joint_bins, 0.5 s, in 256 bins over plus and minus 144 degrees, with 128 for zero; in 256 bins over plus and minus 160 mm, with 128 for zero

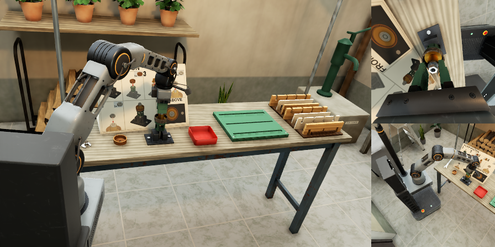R joints 31 38 77 0 65 -127, 527 -278 160, 1 0 -100, -99 -11 0, 25. Torso joints 467. Base. Camera -586 -261 778, 85 -10 -52, -4 -99 12

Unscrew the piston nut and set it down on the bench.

128 128 128 128 128 181 69 128 128 128 128
